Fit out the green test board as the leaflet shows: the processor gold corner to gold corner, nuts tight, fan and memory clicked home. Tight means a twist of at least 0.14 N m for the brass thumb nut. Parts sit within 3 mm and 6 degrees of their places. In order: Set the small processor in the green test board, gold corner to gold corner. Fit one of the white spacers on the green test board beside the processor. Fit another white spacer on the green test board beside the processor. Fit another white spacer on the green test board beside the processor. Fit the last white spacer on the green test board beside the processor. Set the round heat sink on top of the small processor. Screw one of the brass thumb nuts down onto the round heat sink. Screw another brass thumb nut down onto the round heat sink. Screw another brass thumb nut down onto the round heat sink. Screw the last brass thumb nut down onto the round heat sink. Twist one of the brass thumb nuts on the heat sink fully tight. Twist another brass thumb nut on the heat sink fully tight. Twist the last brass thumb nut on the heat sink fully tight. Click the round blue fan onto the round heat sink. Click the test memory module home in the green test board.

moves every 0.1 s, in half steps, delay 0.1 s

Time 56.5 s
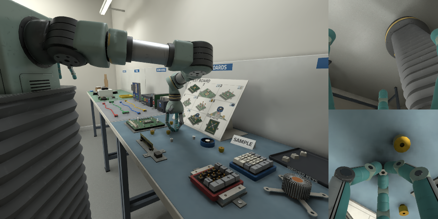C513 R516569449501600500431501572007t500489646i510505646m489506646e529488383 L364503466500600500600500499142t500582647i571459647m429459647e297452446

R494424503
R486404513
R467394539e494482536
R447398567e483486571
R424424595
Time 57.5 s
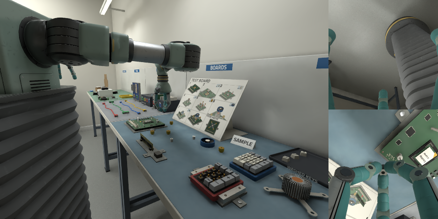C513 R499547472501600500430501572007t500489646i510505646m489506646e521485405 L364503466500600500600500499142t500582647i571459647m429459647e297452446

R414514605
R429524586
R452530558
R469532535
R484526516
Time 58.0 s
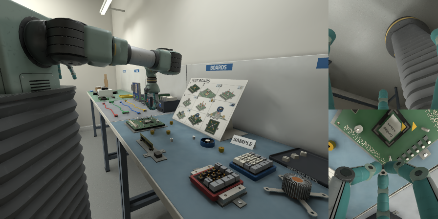C513 R483550491501600499431501572007t500489646i510505646m489506646e507488425 L364503466500600500600500499142t500582647i571459647m429459647e297452446

hold
R496506500
hold
hold
hold
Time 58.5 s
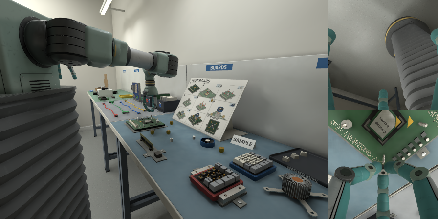C513 R482554494501600500431501572007t500489646i510505646m489506646e505491427 L364503466500600500600500499142t500582647i571459647m429459647e297452446

R497498498
R497500496
R496504495
R497508496
R497510496
R497512498
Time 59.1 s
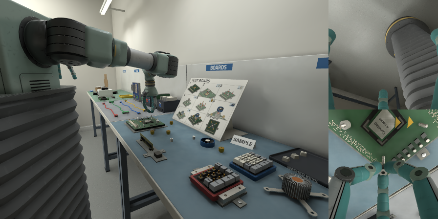C513 R481555494501600500430501572007t500489646i510505646m489506646e505491427 L364503466500600500600500499142t500582647i571459647m429459647e297452446

R497512498
R497512498
R499512497
R499512497
R499514497
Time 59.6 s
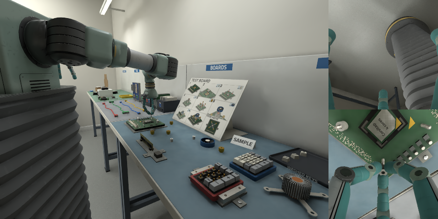C513 R481558494501600500430501572007t500489646i510505646m489506646e505493427 L364503466500600500600500499142t500582647i571459647m429459647e297452446

R497514498
R497514498
R497512498
R498512499
R499512497
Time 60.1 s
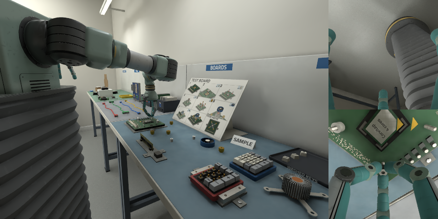C513 R481561494501600500431501572007t500489646i510505646m489506646e504495427 L364503466500600500600500499142t500582647i571459647m429459647e297452446

R499512497
R497512496
R497512496
R497510498
R498506499
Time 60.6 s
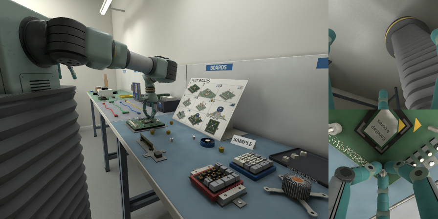C513 R481564494501600500430501572007t500489646i510505646m489506646e504496427 L364503466500600500600500499142t500582647i571459647m429459647e297452446

R498504499
hold
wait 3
Rt500506497i493497496m508495496
Rt500502499i498499499m503498499
Rt500499500i501500500m499500500
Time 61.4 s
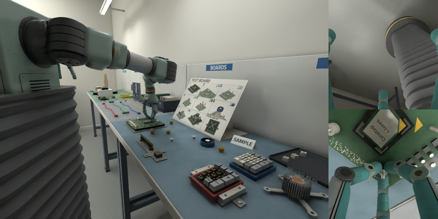C513 R481565494501600500431501572007t500489646i510505646m489506646e504497427 L364503466500600500600500499142t500582647i571459647m429459647e297452446

Rt500498500i502501500m498501500
Rt500497500i503502500m497502500
Rt500496500i503502500m497502500
Rt500495500i504503500m497502500
Rm497502500
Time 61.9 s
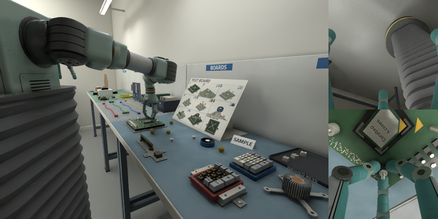C513 R481566494501600500430501572014t500485646i513507646m486508646e504497427 L364503466500600500600500499142t500582647i571459647m429459647e297452446

hold
hold
Ri501501500m500500501
hold
Rm501500500
Rt500499501
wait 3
R497476496t500497500i502501500m498501500
R499454493
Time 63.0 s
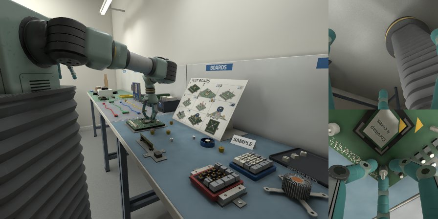C513 R481566494501600500431501572022t500481647i516510646m484509646e504497427 L364503466500600500600500499142t500582647i571459647m429459647e297452446

R504422480
R513404459500498500500
R528408422500496500500t500501500
R543422386t500501500
R552450357500494500500
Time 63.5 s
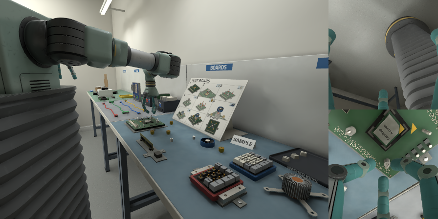C513 R483553489501600500430501571026t500478647i518511646m482510646e509490423 L364503466500600500600500499142t500582647i571459647m429459647e297452446

R558472342
R560488334500494500500
R561494333
R561496333497494501500
R561496333497494501500
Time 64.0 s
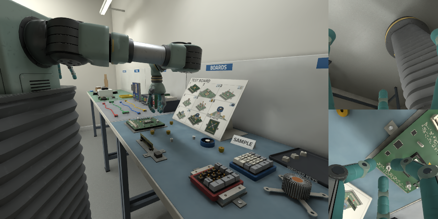C513 R494548461501600501428500569026t500479647i518511646m482510646e525486397 L364503466500600500600500499142t500582647i571459647m429459647e297452446

R561498333
R559502336500494500500
R552514353
R541528376500496500500e501464379
R529540411
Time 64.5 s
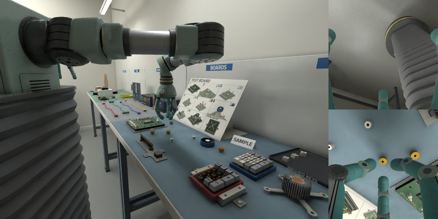C513 R506548431501600501425500566026t500479647i518511646m482510646e531478365 L364503466500600500600500499142t500582647i571459647m429459647e297452446

R518544443
R510540469499498502500
R504532484
hold
R498508495
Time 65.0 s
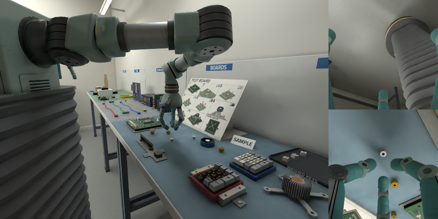C513 R511556419500600500424500565026t500479647i518511646m482510646e531475355 L364503466500600500600500499142t500582647i571459647m429459647e297452446

hold
hold
hold
R497508496
R498520495
R498538495
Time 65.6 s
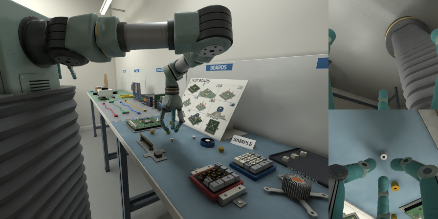C513 R511558419500600500424500565026t500479647i518511646m482510646e531475355 L364503466500600500600500499142t500582647i571459647m429459647e297452446

R498548495
R497550496
R497544496
R497532496
R499520497
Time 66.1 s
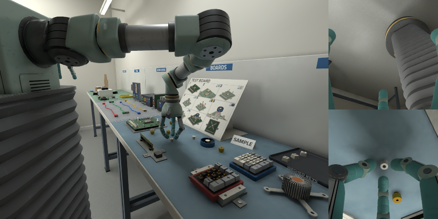C513 R511566418500600500424500565026t500479647i518511646m482510646e531476358 L364503466500600500600500499142t500582647i571459647m429459647e297452446

R499510497
hold
hold
hold
hold
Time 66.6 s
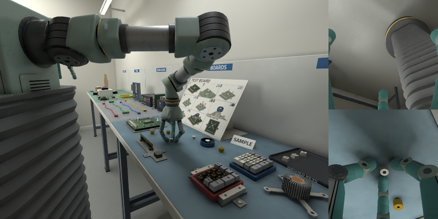C513 R511569418500600500424500565026t500479647i518511646m482510646e531477359 L364503466500600500600500499142t500582647i571459647m429459647e297452446

Rt500505500i497498500m504498500
hold
Rt500506500i497498500m504497500
Rt500505500i496498500m504497500
Rt500505500m504497500
Rt500505500i496498500m504498500
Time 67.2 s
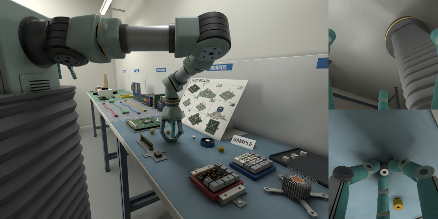C513 R511569418500600500424500565014t500487647i514508646m487507647e531477359 L364503466500600500600500499142t500582647i571459647m429459647e297452446

Rt500505500i496498500m505498500
Rt500501499i500499499m501499499
Rt500504497i495497497m505497496
Rt500507496i491495495m509494494
Rt500509496i489494494m511494494
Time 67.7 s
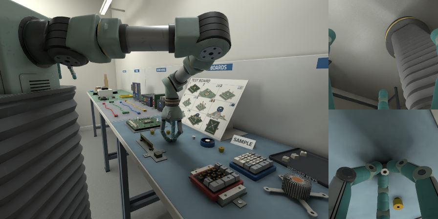C513 R511569418500600500424500565008t500490646i513507646m490506646e531477359 L364503466500600500600500499142t500582647i571459647m429459647e297452446

Rt500508496
hold
Ri490493494
Rm510496495
hold
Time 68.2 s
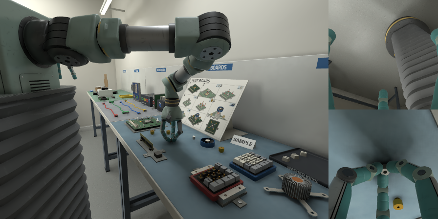C513 R511569418500600500424500565007t500491646i512507646m490505646e531477359 L364503466500600500600500499142t500582647i571459647m429459647e297452446

hold
R498476499
R497454501
R493422505501498498500
R483400514498494499500
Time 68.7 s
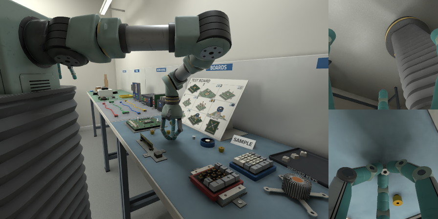C513 R511566418500600500424500565007t500491646i512507646m490505646e531476358 L364503466500600500600500499142t500582647i571459647m429459647e297452446

R462394540498492499500
R441400570500490500500
R418428598500488500500
R404454618500488500500
R395478627500488500500e484546669
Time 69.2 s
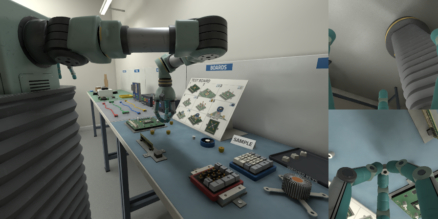C513 R502549429500600500420500561007t500491646i512507646m490505646e531477363 L364503466500600500600500499142t500582647i571459647m429459647e297452446

R391490630500488500500e470542673
R391496630501488498500e458534671
R394502624501488498500e445534664
R407512609503490499500
R424524588502492501500
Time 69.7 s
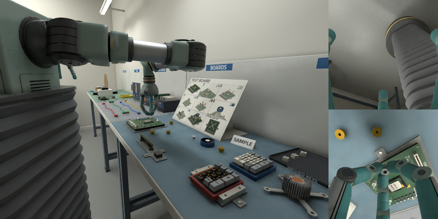C513 R482548453501600500416501554007t500491646i512507646m490505646e526485395 L364503466500600500600500499142t500582647i571459647m429459647e297452446

R446532559502494501500
R466534536
R481526517i489494494m510497495
R492516507500498500500
R497508501
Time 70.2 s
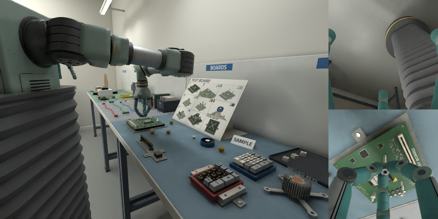C513 R474554464500600500414500551007t500491646i512507646m490506646e519490409 L364503466500600500600500499142t500582647i571459647m429459647e297452446

hold
hold
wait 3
R498500499
R498504499
R498508499
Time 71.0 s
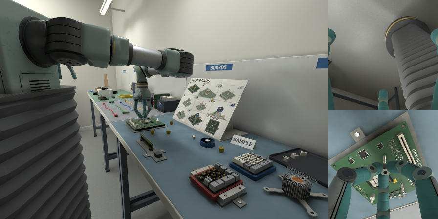C513 R474555464500600500414500551007t500491646i512507646m490506646e518491410 L364503466500600500600500499142t500582647i571459647m429459647e297452446

R498510499
R498510499
R498512499
R498512499
R497512496
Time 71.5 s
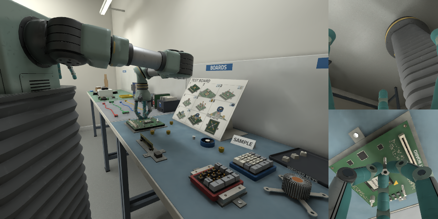C513 R474557464500600500414500551007t500491646i512507646m490506646e518492410 L364503466500600500600500499142t500582647i571459647m429459647e297452446

R497512496
R497512496
R498512499
R498512499
R498512499
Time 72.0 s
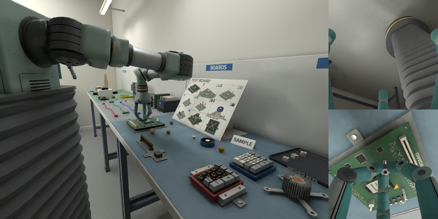C513 R474560464500600500414500551007t500491646i512507646m490506646e518493410 L364503466500600500600500499142t500582647i571459647m429459647e297452446

R499512497
R499512497
R499512497
R498512499
R497510498
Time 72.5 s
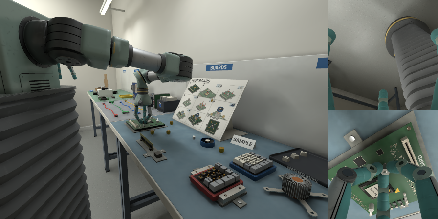C513 R474563464500600500414500551007t500491646i512507646m490506646e518495410 L364503466500600500600500499142t500582647i571459647m429459647e297452446

R497508498
R497506496
R499504497
R499502497
hold
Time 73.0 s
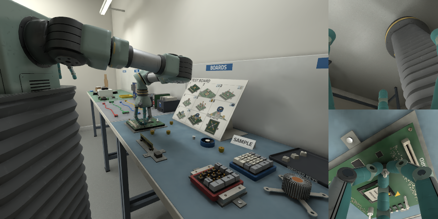C513 R474565464500600500414500551007t500491646i512507646m490506646e517496410 L364503466500600500600500499142t500582647i571459647m429459647e297452446

hold
hold
Rt500505498i492494496m508498497
Rt500502499i497498498m503499499
Rt500499500i501500500m499500500
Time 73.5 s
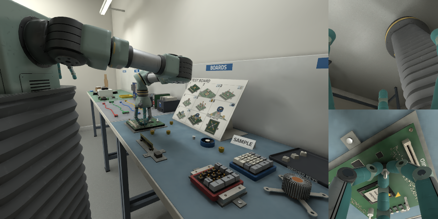C513 R474565464500600500414500551007t500491646i512507646m490506646e517496410 L364503466500600500600500499142t500582647i571459647m429459647e297452446

Rt500498500i502501500m498501500
Rt500497500i502502500m497502500
Rt500496500i503502500m497502500
Rt500493500i504502500m496502500
Ri502501500m497502500
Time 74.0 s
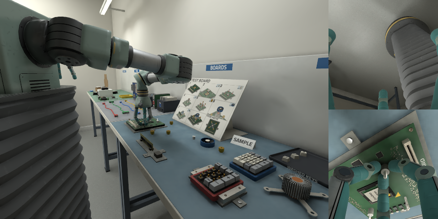C513 R474565464500600500414500551016t500486646i515510646m487508646e517496410 L364503466500600500600500499142t500582647i571459647m429459647e297452446

hold
Ri499499500
hold
Rm499500500
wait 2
R499478497t500498500i502501500m498501500
R502456497
R512428491500496500500t500498500
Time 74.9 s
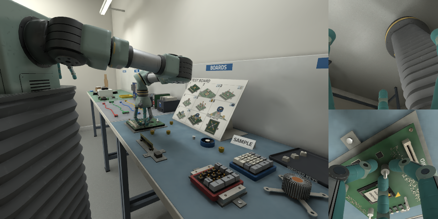C513 R474565464500600500414500551022t500481646i516509646m483509646e517496410 L364503466500600500600500499142t500582647i571459647m429459647e297452446

R527410481500490500500
R555408462500480500500
R587418443500474500500
R612444427500468500500
R626468417500466500500
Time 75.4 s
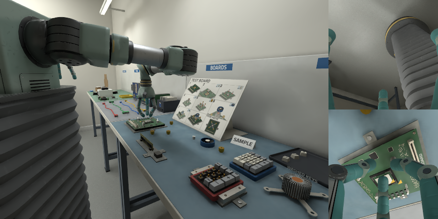C513 R481551460500600500410500544026t500479646i518510646m482510646e522488403 L364503466500600500600500499142t500582647i571459647m429459647e297452446

R634486415500464500500
R636494411500464500500
R638496412500464500500
R638496412500464500500
R638498412501464498500
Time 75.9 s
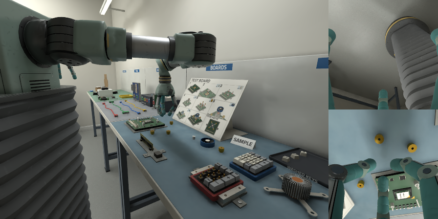C513 R506547445500600500403500523026t500479646i518510646m482510646e530481378 L364503466500600500600500499142t500582647i571459647m429459647e297452446

R634504412501466498500
R619516422501468498500
R600530435500472500500e501492445
R569540454500478500500
R544544470500482500500
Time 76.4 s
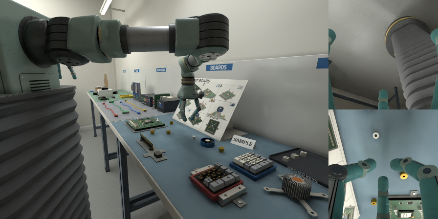C513 R530550430500600501400500501026t500479646i518510646m482510646e531476360 L364503466500600500600500499142t500582647i571459647m429459647e297452446

R523536483501488498500
R510528490501492498500
R503516495
hold
hold
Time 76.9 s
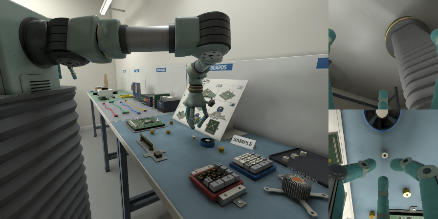C513 R537557426500600501400500492026t500479646i518510646m482510646e531477358 L364503466500600500600500499142t500582647i571459647m429459647e297453446

hold
hold
R497508496
R497520494498500499500
R498538492
R498550492
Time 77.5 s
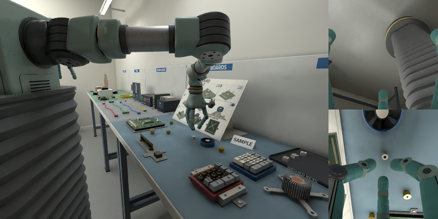C513 R537558426500600501400500492026t500479646i518510646m482510646e531477358 L364503466500600500600500499142t500582647i571459647m429459647e297452446

R498552495
R497546496
R498532499
R498520499
hold
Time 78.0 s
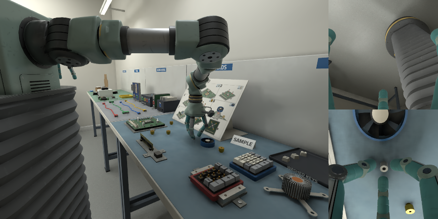C513 R537568425500600500400500492026t500479646i518510646m482510646e531478361 L364503466500600500600500499142t500582647i571459647m429459647e297453446

hold
hold
R497498496
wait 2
Rt500504500i497498500m503498500
Rt500505500m504498500
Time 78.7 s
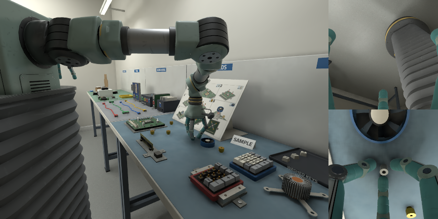C513 R537569425500600500400500492025t500479646i518510646m482510646e531479362 L364503466500600500600500499142t500582647i571459647m429459647e297453446

R498496499i497498500m504498500
Rt500505500i496498500m504498500
Rt500505500m504498500
Rt500505500i496498500m504498500
Rt500505500i496498500m504498500
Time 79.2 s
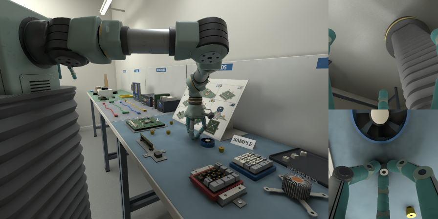C513 R537569425500600500400500492012t500487646i513508646m488507647e531479362 L364503466500600500600500499142t500582647i571459647m429459647e297453446

Rt500503500i496498500m502499500
Rt500502499i497498498m504498498
Rt500505496i493495495m508495495
Rt500508495i490494493m512493493
hold
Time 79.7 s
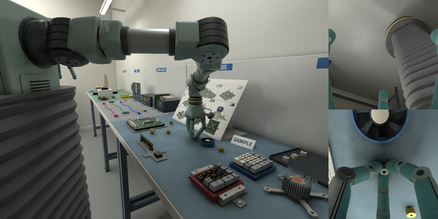C513 R537569425500600500400500492008t500489646i511506646m489506646e531479362 L364503466500600500600500499142t500582647i571459647m429459647e297453446

Rm510494494
Rm510495494
hold
hold
R499476497
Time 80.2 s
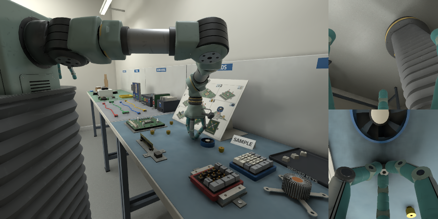C513 R537569425500600500400500492007t500489646i511506646m490506646e531479362 L364503466500600500600500499142t500582647i571459647m429459647e297453446

R498454499500498500500
R492424502500494500500
R483402511500488500500
R456394530500480500500
R430400552500474500500
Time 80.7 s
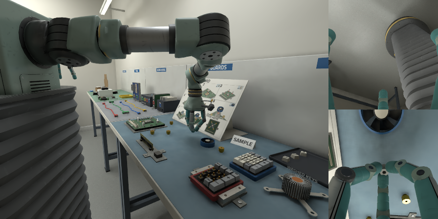C513 R536559426500600500401500489007t500489646i511506646m490506646e531477359 L364503466500600500600500499142t500582647i571459647m429459647e297453446

R401426575500470500500
R384452589498468499500
R375476597498468499500
R371488600500470500500e488530628
R368494601500470500500e479528632
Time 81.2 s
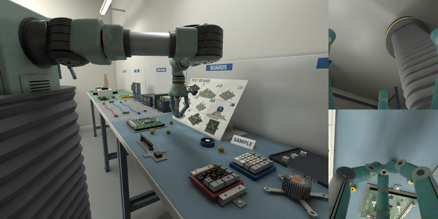C513 R517547441500600499405500470007t500489646i511506646m490506646e531479370 L364503466500600500600500499142t500582647i571459647m429459647e297453446

R367496600502470501500e470524637
R367496600500468500500e460522642
R367496600500468500500e449522645
R367496603500468500500e441514643
R367498603502470501500e431512640
